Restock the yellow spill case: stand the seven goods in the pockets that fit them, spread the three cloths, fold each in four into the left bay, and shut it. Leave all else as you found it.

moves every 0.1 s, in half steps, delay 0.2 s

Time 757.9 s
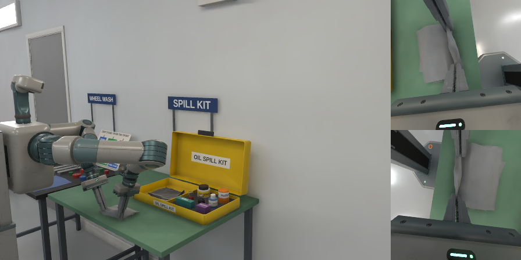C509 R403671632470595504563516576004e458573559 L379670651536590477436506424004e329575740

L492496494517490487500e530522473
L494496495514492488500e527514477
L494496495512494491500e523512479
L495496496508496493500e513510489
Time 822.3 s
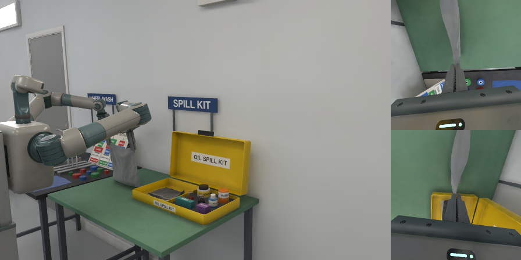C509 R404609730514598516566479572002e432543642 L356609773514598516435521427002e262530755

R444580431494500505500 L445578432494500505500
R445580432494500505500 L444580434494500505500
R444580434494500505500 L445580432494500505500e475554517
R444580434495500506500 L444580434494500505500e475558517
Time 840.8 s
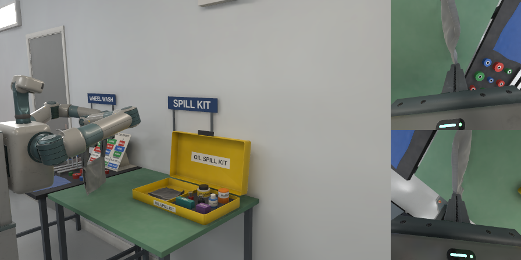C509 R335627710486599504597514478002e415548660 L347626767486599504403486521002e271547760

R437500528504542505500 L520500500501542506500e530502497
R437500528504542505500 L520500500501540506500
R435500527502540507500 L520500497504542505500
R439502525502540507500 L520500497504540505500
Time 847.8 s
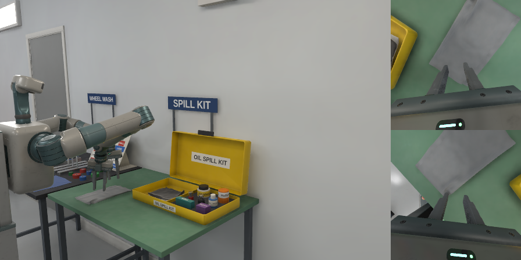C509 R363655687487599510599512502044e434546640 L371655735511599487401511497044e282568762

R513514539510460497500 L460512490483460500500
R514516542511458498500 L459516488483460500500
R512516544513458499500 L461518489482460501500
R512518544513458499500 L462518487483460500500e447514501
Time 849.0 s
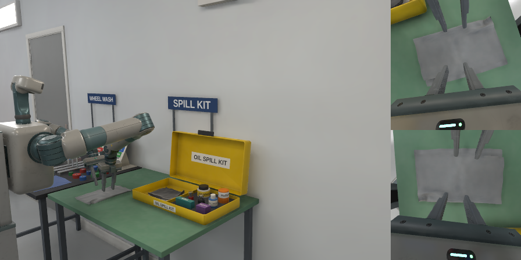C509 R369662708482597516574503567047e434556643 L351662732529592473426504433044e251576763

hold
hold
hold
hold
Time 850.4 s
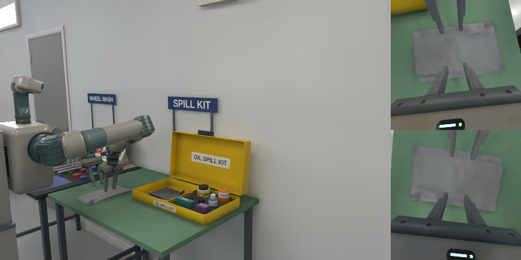C509 R370664711481597518567500574047e434558644 L349663731531591472433500426044e247578762

R510536493 L496536499
R508530493 L496530499
R504522495 L497522498
R501518496 L497518498
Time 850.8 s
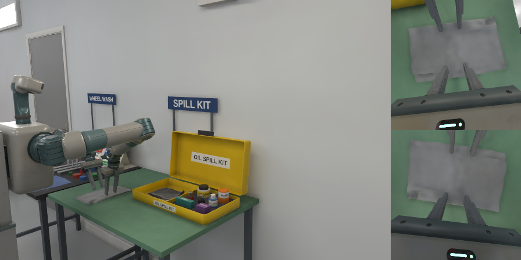C509 R372669710481597517567500574047e435562643 L348669731531591471433500426044e247581762

R500514497500500500497 L500514497
R501512498 L501512498
hold
hold
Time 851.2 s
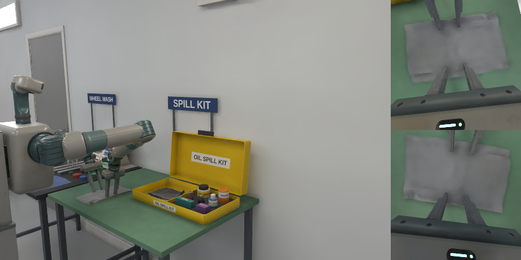C509 R372672710481597517567500574044e435565644 L347672731531591472433500426044e247583762

hold
hold
R501508496500500500503
hold
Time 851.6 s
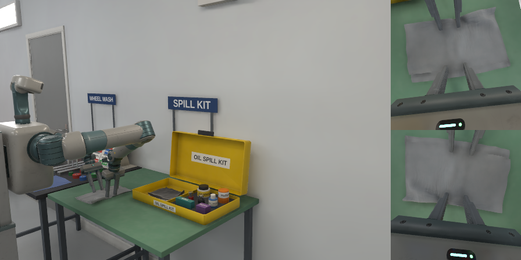C509 R372673710481597518567500574043e435565644 L348673731532591472433500426044e247583762

hold
hold
hold
R501506496500500500493 L500504497500500500495
hold
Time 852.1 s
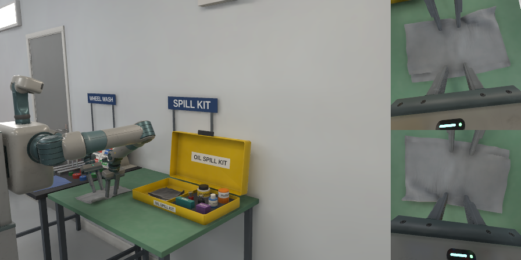C509 R372673710481596518567500574046e435565644 L348673731532591472433500426044e247583762

hold
hold
R501506496498500499494 L500504497502500501494
hold
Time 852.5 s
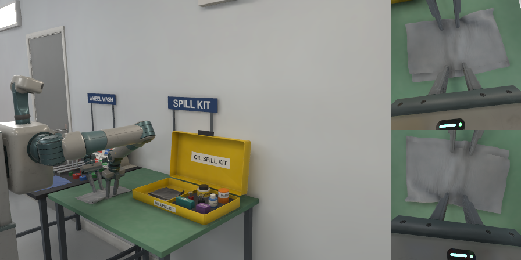C509 R372673710480596518567500574039e435566643 L348673731532590472433500426039e247583762

hold
hold
R500506497500500500494 L500504497500500500493
hold
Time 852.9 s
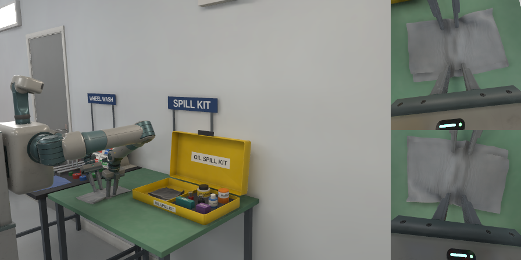C509 R372673710481597517567500574033e435565644 L348673731532591472433500426033e247583762

R500506497500500500493 L500504497499500502494
hold
hold
hold
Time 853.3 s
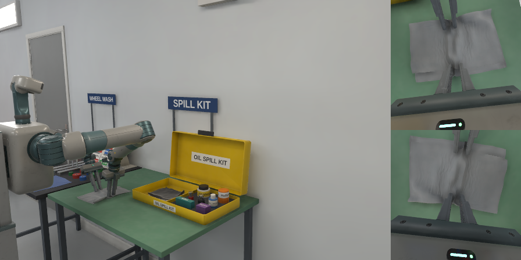C509 R372673710481597517567500574021e435565644 L348673731532591472433500426021e247583762

R501506496500500500494 L498504496500500500494
hold
R501506496500500500492 L498504496502500501492
R501506496500500500492 L498504496502500501492
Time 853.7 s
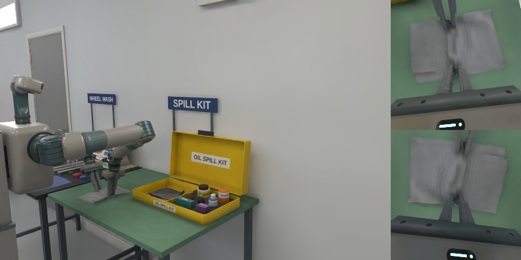C509 R372673710481597517567500574016e435565644 L348672731532591472433500426015e247583762

L498504496500500503495
hold
hold
hold
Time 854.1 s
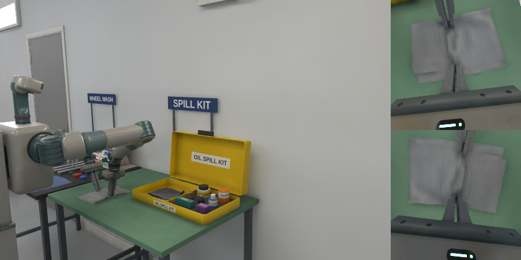C509 R372673710480596518567500574007e435565644 L348672731532591472433501426003e247583762

L497504498500500500500
hold
hold
hold
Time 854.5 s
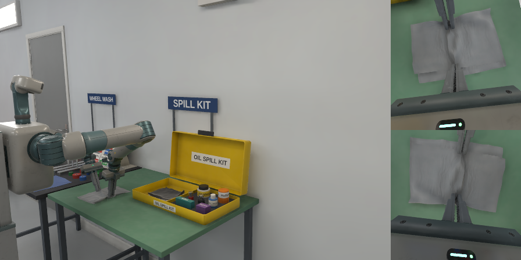C509 R372673710480596518567500574007e435565644 L348672731532591472433500426003e247583762

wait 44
R501498496e498498503 L500496497
R501488496e495488504 L500486497
R500470497 L500468497e506480502
R498450496500500500495 L501448498
R498434496 L501432498
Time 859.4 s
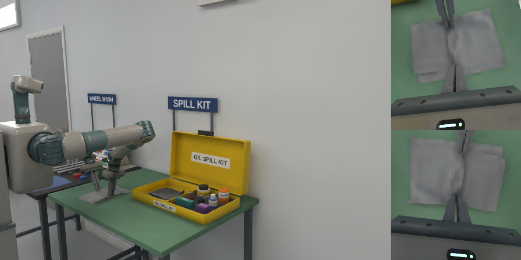C509 R372672710480597517567500574006e435565644 L348672731532591472433500426003e247583762

R498430493 L501428496
R500424497 L502422497
R501418498 L504418498
R501412498 L506410499
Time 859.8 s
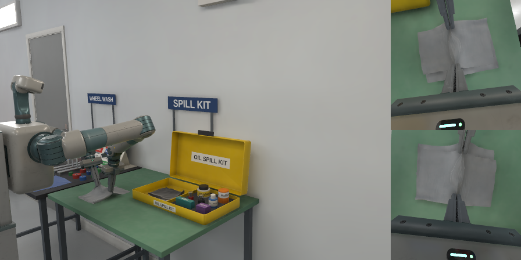C509 R372664710480597517567500574002e435558642 L348663731532591472433500426003e246578762

R502408497e501472488 L504408498e500456500
R505406496e500448480 L505406496
R510408497 L508408496
R519414494501500498500 L519414494
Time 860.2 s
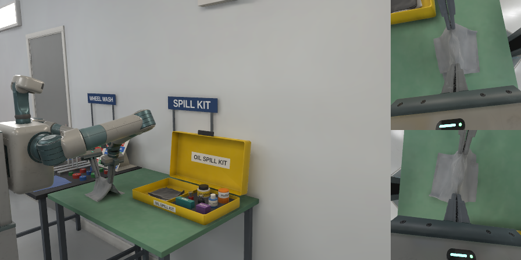C509 R372650710481597517567500574002e436550639 L348649732532591472433500425003e244572762

R530422493 L532420494501500498500
R553432489502502497500 L556432489504498498500e551462505
R576440484505502496500 L575440486505496496500
R596448481506502495500 L594448480506496495500
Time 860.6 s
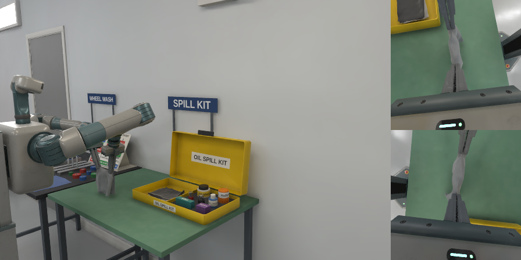C509 R375636710481597518567499574002e437541634 L351635731532591472433500426003e246565762

R605454478508502493500e537486426 L604454477506496495500
R610458479508502493500e535488426 L609456476508496493500
R610458479508502493500 L611458477508496493500
R610462479508504493500 L610460479508496493500
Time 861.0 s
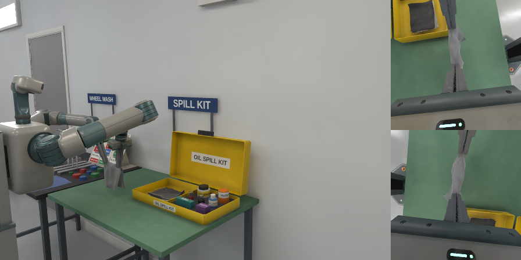C509 R389627707484596521568496574002e442538623 L365626729534591475435504424003e259559763

R611462480508504493500 L611462480508496493500
R612468483506502492500 L612468483508496493500e602480483
R613474484506502492500 L614474487508494493500e603482479
R614482490508502493500 L615482493508494493500e603486474
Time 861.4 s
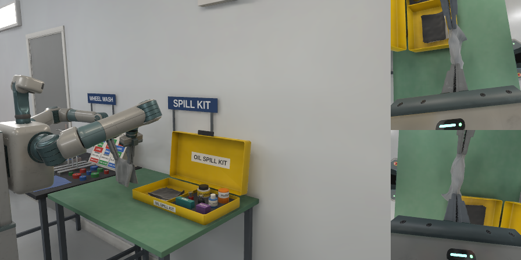C509 R407620704487596525569490572002e447537610 L383620726537590479436509423003e276555762

R615490493508504493500 L615488495506496492500e603494471
R617496497508504493500 L617494497506496492500
R617500499 L617498499508496493500
R618502502506502492500e511524481 L618502502508496493500
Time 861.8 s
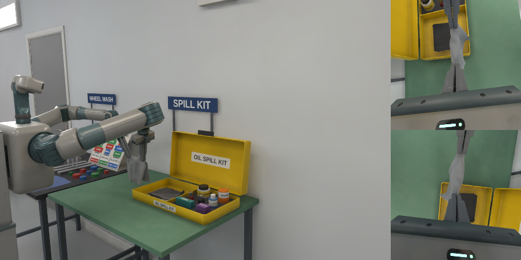C509 R426617702491595529569485571002e451539600 L402616724540590484439513422003e292552757

R618502502506502492500e509522487 L616504504508496493500
R618504502508502493500e509524487 L616504504509496492500
R615504503508504493500 L615504505509494492500
R614506504508504493500 L614506507509494492500
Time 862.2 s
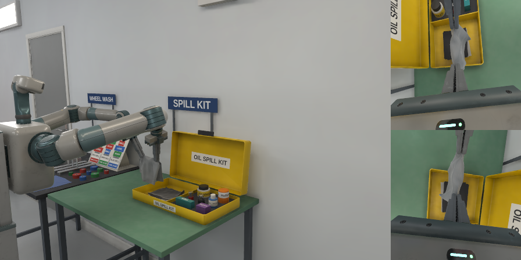C509 R446618702494595532569481570002e453543596 L422617724543589487440518422003e309553751

R609508511506504492500 L608510512
R597514520506502492500 L596514521506496492500
R583520529506502492500 L583522529506496492500e572530449
R569526538508502493500 L568526540509496492500e559534457
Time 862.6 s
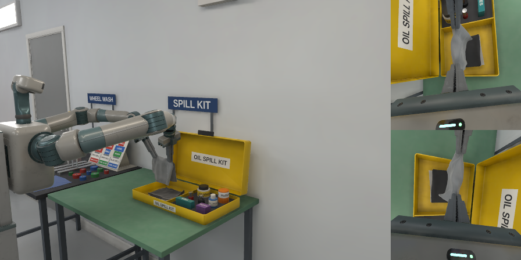C509 R465619703497593535570476568002e454547595 L441618725547588492443522421003e325556742

R558530545508504493500 L559532548508496493500e555536456
R553534549508504493500 L552534551508496493500e551542458
R547534547506504492500 L546534549506496495500e546546457
R536526539505502494500 L535528540506496495500e539540464
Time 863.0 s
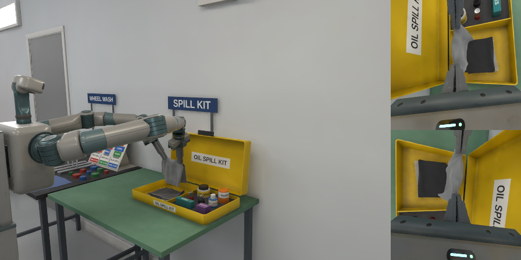C509 R478623708501592539570472566002e454552600 L454622730549587495445527421003e335560735

R524518528 L521520528
L510510517
hold
R497498500501500498500
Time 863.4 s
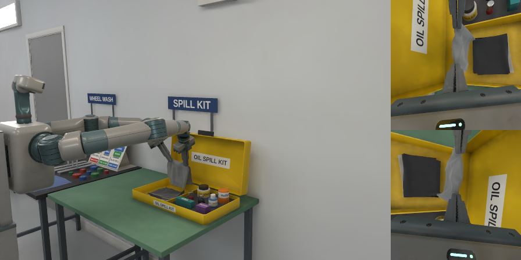C509 R485628715504591541570468564002e453557607 L462628737552586498447530421003e341566729

hold
R497498500501500498500
hold
hold
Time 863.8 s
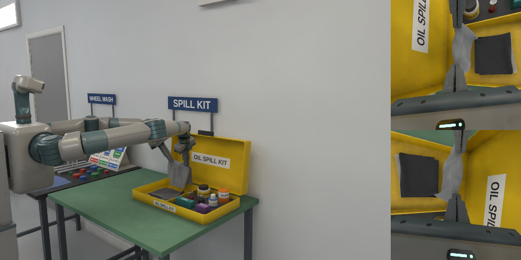C509 R486629716504591541569468564002e453557608 L462628738552585499448531421003e342567729

hold
L494496498
R496496499 L493496500
R494494501 L492496501
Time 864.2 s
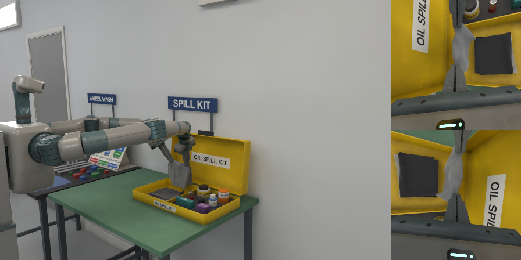C509 R486629716505591542569467564002e453557608 L462628738552585499448531421003e342567729

L492496501
R494496501
hold
hold
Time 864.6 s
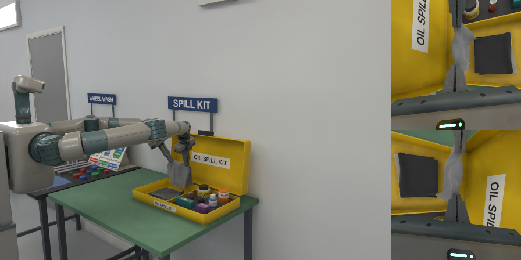C509 R486629716505591542569467564002e453557608 L462628738552585499448531421003e341567729

hold
hold
hold
hold
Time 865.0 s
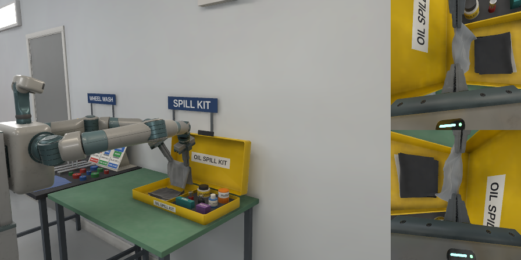C509 R486629716505591542569467564002e453557608 L462628738552585499448531421003e341567729

R495504496 L494504498
R494514495 L494514495
R489528487 L488530489
R484538481 L481538481501498498500
R473538470 L471538471
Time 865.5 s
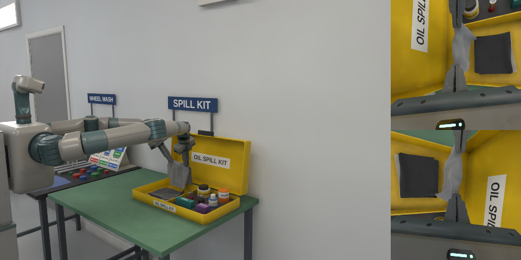C509 R486630716505591542569467564002e453558608 L462629738552585499448531421003e341567730

R464532461503500500500 L464534461e474506525
R456528455 L457530454501500498500e470498527
R456526452503502500500 L454526451501500498500
R456528452503502500500e509498457 L454528451501500498500
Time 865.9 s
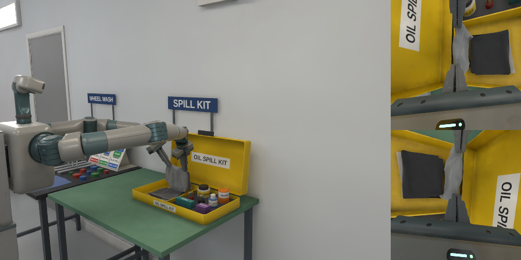C509 R482636712505591542569467564002e455559603 L459635734552585500449532420003e337569733

R457530454 L456530452501500498500
R458534456501500498500 L458536456501498498500
R459538458501500498500 L458538456
R461540459 L460542460
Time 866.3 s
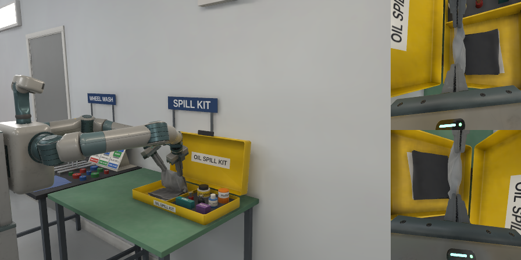C509 R476641705506590543570465563002e457559594 L452640726554584501449533421003e332567738

R462544460501500498500 L462544460e492516507
R463546463 L464548461e498516503
R464548464 L464548464
R466548465 L466548465
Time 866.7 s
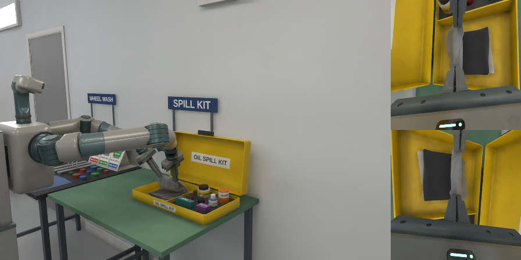C509 R470648698507590544569464562002e458560587 L446647720554584502450534420003e329568741

R468546466 L467546468
R471542469 L470542470
R473536473 L473538473
R476534475e501514498 L476534475
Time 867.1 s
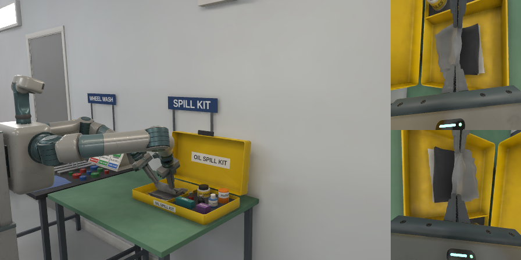C509 R464656692507590544569464562002e458563583 L440655714554584502450534420003e328571742

R478532476 L478532476
R480528480 L480528480
R482522484 L482522484
R488512489 L488512489
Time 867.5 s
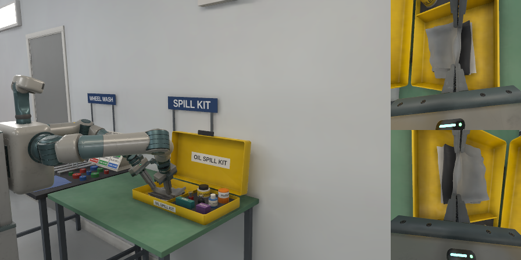C509 R461662688507590544569464562002e459565581 L437662710554584502450533420003e327575742

hold
hold
hold
hold
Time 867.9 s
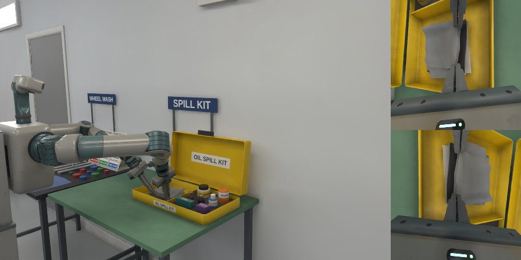C509 R459665686507589544569464563002e459567580 L435665708554584502450533420003e327577742

L497498500501500498500
R497496500
R500490503 L500492503
R504480508 L502482507500500500500
R511464516499500502500 L509464514499500502500
